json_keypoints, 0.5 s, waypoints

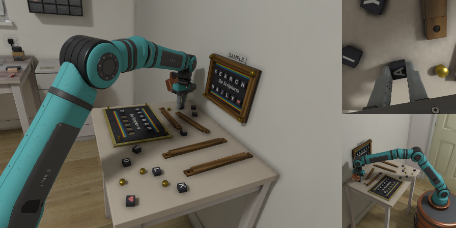R 686 664 802, 0 0 -100, -87 -50 0, 22. Camera 390 -291 1246, 22 87 -45, 97 -20 9
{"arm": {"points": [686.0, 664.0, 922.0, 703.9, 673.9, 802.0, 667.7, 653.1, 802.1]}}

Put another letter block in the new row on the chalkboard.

{"arm": {"points": [608.6, 639.4, 964.5, 618.2, 643.5, 844.5, 600.1, 635.0, 844.5]}}
